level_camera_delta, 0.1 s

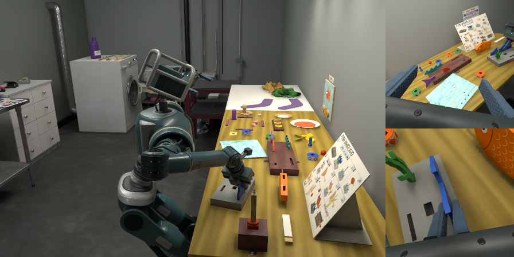R 184 650 1206, 31 82 49, 84 1 -54, 11. L 45 368 1813, 75 27 -60, -65 44 -62, 110. Base. Camera 709, -1 32 95, 100 3 0

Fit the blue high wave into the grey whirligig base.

R496500499500508500489 B500500500
